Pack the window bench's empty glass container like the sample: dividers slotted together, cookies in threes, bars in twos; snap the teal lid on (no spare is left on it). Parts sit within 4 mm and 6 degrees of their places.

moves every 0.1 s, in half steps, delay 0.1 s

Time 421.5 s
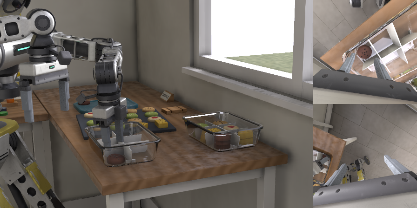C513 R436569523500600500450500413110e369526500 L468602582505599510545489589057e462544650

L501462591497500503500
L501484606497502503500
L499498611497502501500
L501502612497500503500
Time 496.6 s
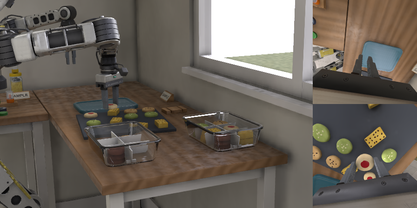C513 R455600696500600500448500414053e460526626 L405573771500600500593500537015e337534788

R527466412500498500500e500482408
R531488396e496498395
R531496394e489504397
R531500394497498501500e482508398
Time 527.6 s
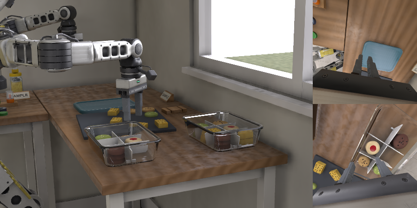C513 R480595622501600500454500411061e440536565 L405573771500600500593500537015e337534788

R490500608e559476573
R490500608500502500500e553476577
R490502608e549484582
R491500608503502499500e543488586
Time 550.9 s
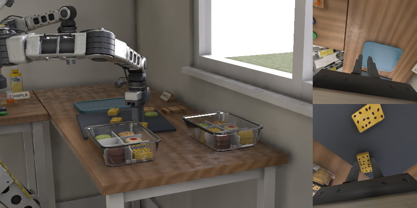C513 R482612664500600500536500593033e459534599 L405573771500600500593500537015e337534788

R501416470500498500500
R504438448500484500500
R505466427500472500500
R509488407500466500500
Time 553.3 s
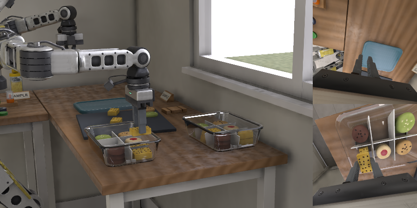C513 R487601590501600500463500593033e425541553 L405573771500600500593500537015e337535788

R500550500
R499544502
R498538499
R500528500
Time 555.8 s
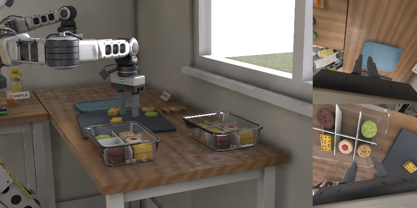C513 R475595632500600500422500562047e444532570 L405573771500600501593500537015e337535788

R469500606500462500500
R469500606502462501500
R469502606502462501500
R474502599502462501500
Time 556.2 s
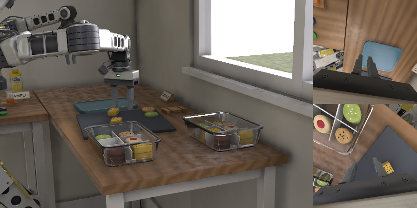C513 R469595655500600500407500537047e455529588 L405573771500600500593500537015e337535788

R475504589500462500500
R479510574500470500500
R481518564502480501500
R483530558502490501500
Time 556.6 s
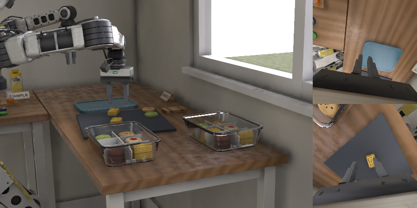C513 R463597673500600499401500513047e460529604 L405573771500600500593500537015e337535788

R486540552e509510558
R491536529501500498500
R494526504
hold
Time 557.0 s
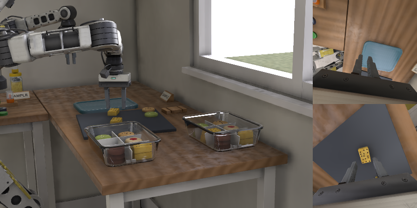C513 R461604682500600500401500510047e461531612 L405573771500600500593500537015e337535788

hold
R500500500
hold
hold
R501520498499498502500
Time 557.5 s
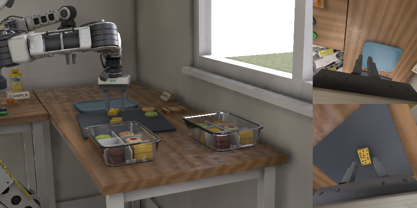C513 R461605681500600500401500510047e461531612 L405573771500600500593500537015e337535788

R500538496
R500544496
R500538500
R500524500
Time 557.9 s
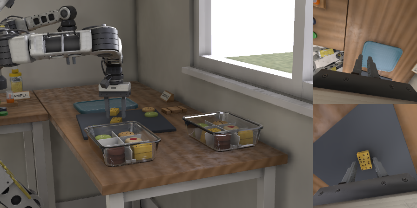C513 R461614681499600500400499509047e461535612 L405573771500600500593500537015e337535788

hold
hold
R500498500500500500497
R500498500500500500496
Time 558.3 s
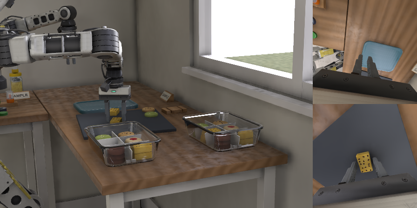C513 R461615681500600500400500509044e461536613 L405573771500600500593500537015e337535788

hold
R500500500500500500497
hold
R500500500500500500497
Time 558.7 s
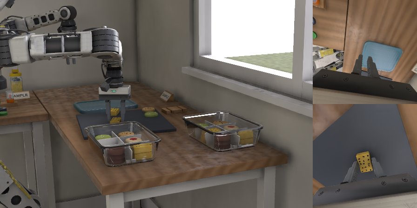C513 R461615681500600500400500509040e461536613 L405573771500600500593500537015e337535788

hold
R500500500500500500497
hold
hold
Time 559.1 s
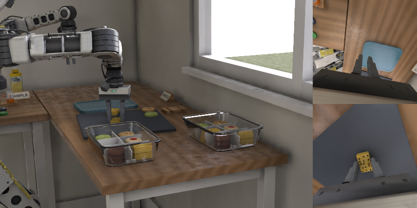C513 R461615681500600500400500509034e461536613 L405573771500600500593500537015e337535788

R500500500500500500497
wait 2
R500472500
R501440498
R501422487
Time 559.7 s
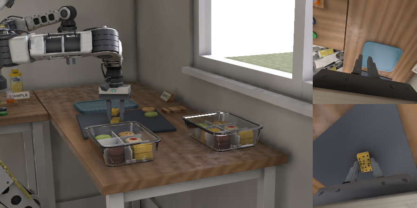C513 R461611681500600500400500509033e461533611 L405573771500600500593500537015e337535788

R500422474500502500500
R501444460500514500500
R503468449500528500500
R503488432500534500500e483492435
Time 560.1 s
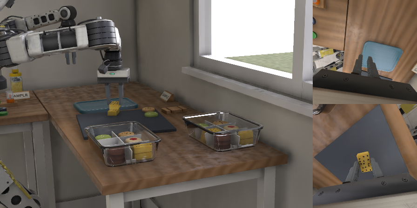C513 R461597674500600500401500516033e459528601 L405573771500600500593500537015e337535788

R503496417500536500500e475496421
R503500411500538500500
R504500409498538499500
R504500409497538501500
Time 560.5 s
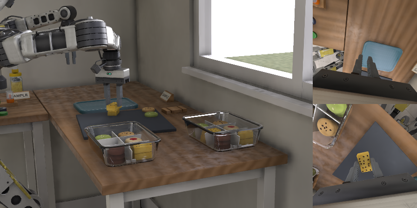C513 R461596656500600501410500543033e452529583 L405573771500600500593500537015e337535788

R504500409499538502500
R504500409500538500500
R504500409500536500500
R504500409498536499500
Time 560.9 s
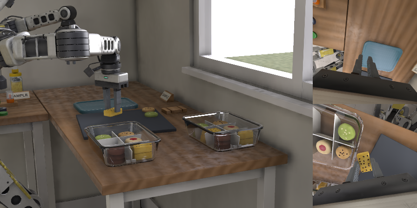C513 R462596636500600501426500567033e440534565 L405573771500600500593500537015e337535788

R504500409498538499500
R506498410500538500500
R504498413500536500500
R504500426498534499500
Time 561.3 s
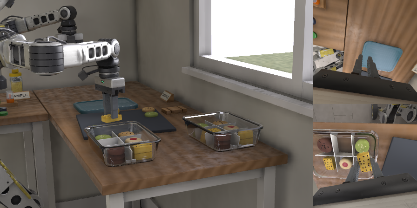C513 R463595617500600501447499585033e425541553 L405573771500600500593500537015e337535788

R501504438497530501500e453526477
R502504441499518502500
R503506443
R498512462
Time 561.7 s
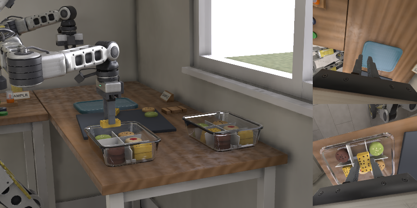C513 R464596603500600500463500593033e415546548 L405573771500600500593500537015e337535788

R494518487
hold
R497504501
hold
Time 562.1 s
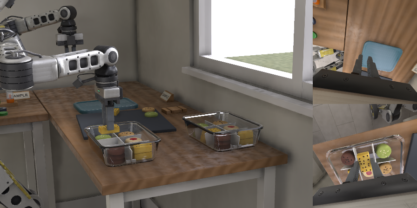C513 R463599599500600500463500593033e413546548 L405573771500600500593500537015e337535788

R500500500
hold
hold
R500520500
R500538500
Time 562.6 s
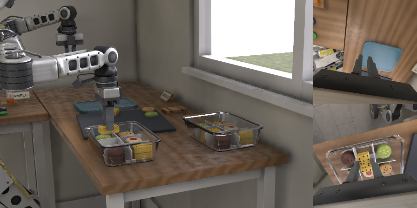C513 R463600599500600500463500593033e413546548 L405573771500600500593500537015e337535788

R500548500
R500550500
R500546500
R500540500
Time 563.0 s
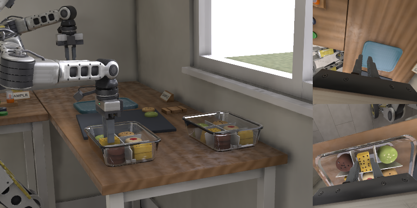C513 R463611599500600500463500593033e414545548 L405573771500600500593500537015e337535788

R500532500
R500524500e500506500
R500514500
R500504500501498498500
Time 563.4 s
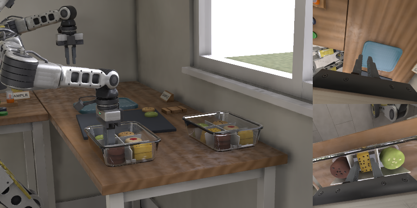C513 R463616599500600500463500593033e414546548 L405573771500600500593500537015e337535788

hold
hold
R500500500500500500505
hold
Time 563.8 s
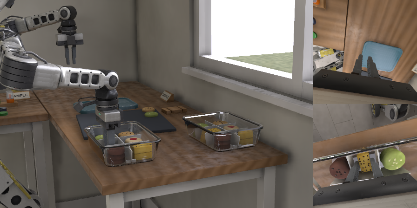C513 R463616599500600500462500592037e414546548 L405573771500600500593500537015e337535788

hold
hold
R500494500
R500472500
R501446503
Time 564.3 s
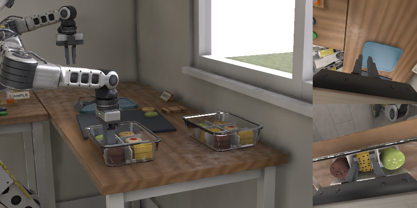C513 R463614599500600500462500592038e413546548 L405573771500600500593500537015e337535788

R502422507
R498414516500500500509
R496432537500492500500
R496458559499482502500
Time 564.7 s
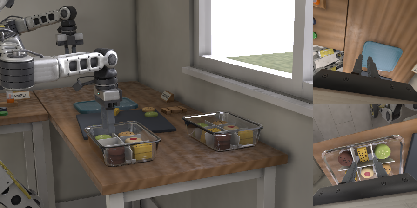C513 R462598603501600501460500592047e415545548 L405573771500600500593500537015e337535788

R497480583499476502500
R494494601500474500500
R492502611500472500500
R492502613500470500500e591458575
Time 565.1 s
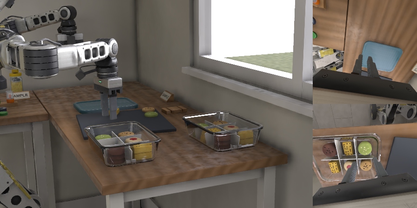C513 R461595624500600500443500582047e432538558 L405573771500600500593500537015e337535788

R492500613500470500500e585452583
R494500612502472501500e577456593
R494500612502472501500e569468598
R492500611502470501500
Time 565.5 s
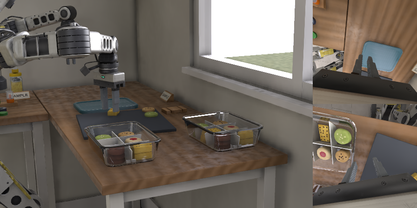C513 R460595648500600499426500568047e450529578 L405573771500600500593500537015e337535788

R492500613500470500500
R494500614500472500500
R494500614502472501500
R494500612503470499500
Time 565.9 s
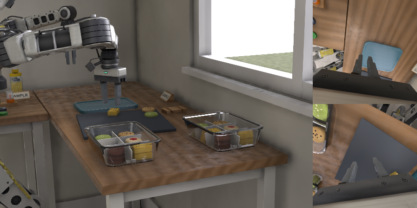C513 R458595673500600499413500550047e459526603 L405573771500600500593500537015e337535788

R492500611503470499500e511496612
R492502611500470500500e503500611
R493502609500470500500e495506610
R492504607502470501500e488510601
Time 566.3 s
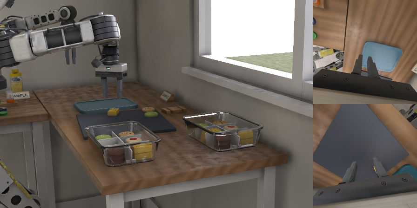C513 R457596697499600499404500529047e460527627 L405573771500600500593500537015e337535788

R495508595503474499500
R495518582501480498500
R498532570501488498500
R499542558
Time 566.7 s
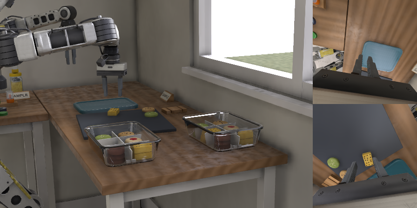C513 R455600716500600499401500514047e456531645 L405573771500600500593500537015e337535788

R499538530
R499526504
hold
hold
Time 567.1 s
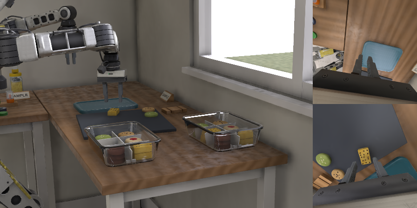C513 R455606719500600500401500514047e454535649 L405573771500600500593500537015e337535788

R500500500
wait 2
R499522497
R497542497501500503500
R497548497
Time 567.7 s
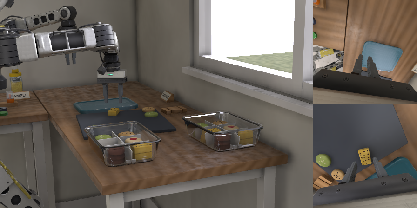C513 R455609719500600500401500514047e455537649 L405573771500600500593500537015e337535788

R500540500500500500500
R500524500
R500508500
hold
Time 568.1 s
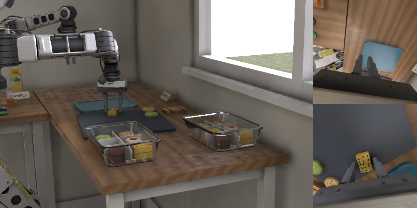C513 R454616719499600500401499514047e454540650 L405573771500600500593500537015e337535788

R500500500500500500497
R500500500500500500496
hold
R500500500500500500497
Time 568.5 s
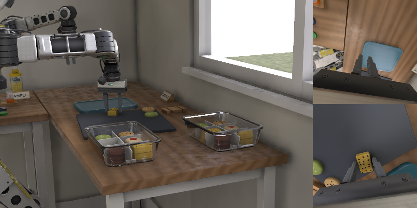C513 R454616719499600500401499514043e454540650 L405573771500600500593500537015e337535788

hold
R500500500500500500497
hold
R500500500500500500497
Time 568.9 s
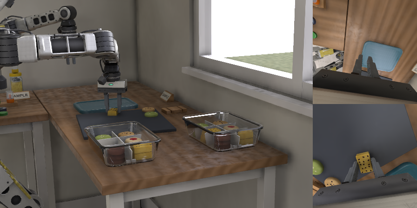C513 R454616719499600500401499514037e454540650 L405573771500600500593500537015e337535788

hold
hold
R500500500500500500497
hold
hold
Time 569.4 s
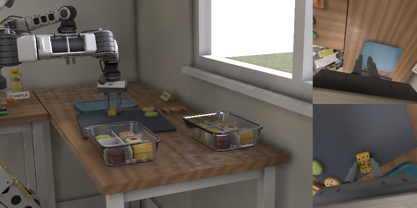C513 R454616719499600500401499514033e454540650 L405573771500600500593500537015e337535788

R500472500
R501442498
R501418487
R500414472500502500500
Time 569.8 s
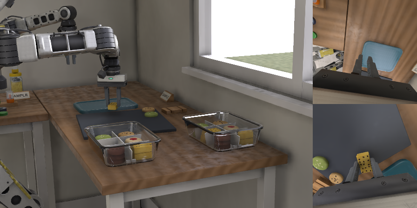C513 R454605718500600500401500514033e455534647 L405573771500600500593500537015e337535788

R505436450500512500500
R507466429500522500500
R508486410500526500500
R508496400500528500500e515480403
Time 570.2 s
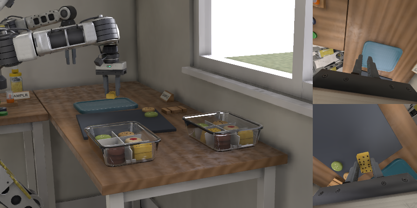C513 R456596703500600501404500527033e459528632 L405573771500600500593500537015e337535788

R508500393497528501500
R508500393497528501500
R510500394500528500500
R510500394500528500500
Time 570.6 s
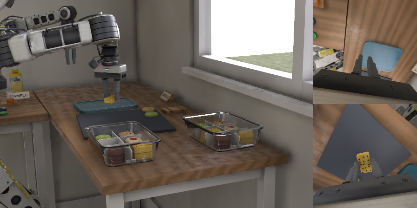C513 R458596680500600501412500547033e460526609 L405573771500600500593500537015e337535788

R508500393497528501500
R508500393497528501500
R510500394500528500500
R510502394500528500500
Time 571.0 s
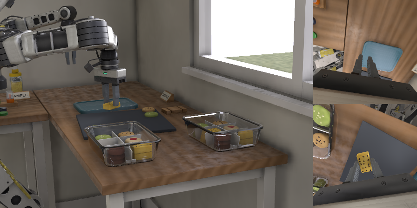C513 R459596657500600501424500565033e454528586 L405573771500600500593500537015e337535788

R508500393498528499500e445518405
R508500393497528501500e437522408
R510500394500528500500e428532411
R510500394500528500500
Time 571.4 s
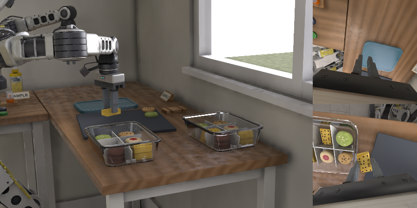C513 R461596634500600501439500579033e440534565 L405573771500600500593500537015e337535788

R508500393500528500500
R509500396497526501500
R506500408497526501500
R508502421498524499500
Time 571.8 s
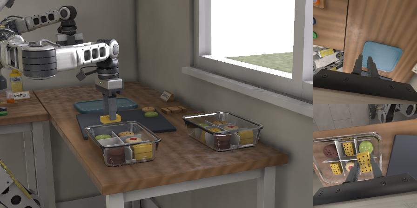C513 R463596612500600500457500590033e423542552 L405573771500600500593500537015e337535788

R507504429500514500500
R505506438e455522482
R500512461e471520491
R494518487
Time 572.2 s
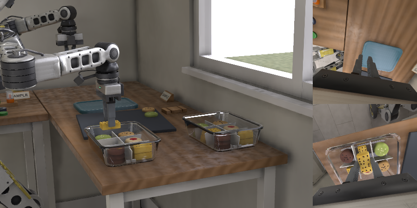C513 R464597599500600501462499593033e413547548 L405573771500600500593500537015e337535788

hold
R497504501
hold
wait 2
R500522500498500499500
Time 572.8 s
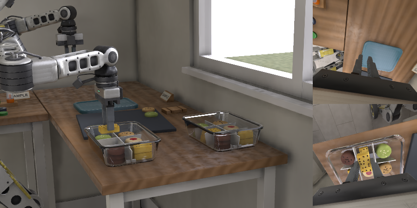C513 R463599599500600500462500593033e412547548 L405573771500600500593500537015e337535788

R499544502
R499552502
R500546500
R500538500
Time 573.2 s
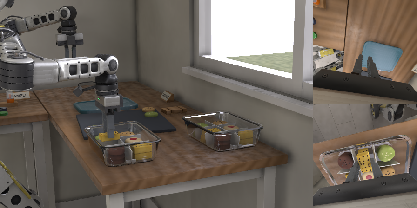C513 R463608600500600499462501593033e413546548 L405573771500600500593500537015e337535788

R500528500
R500516500
hold
hold
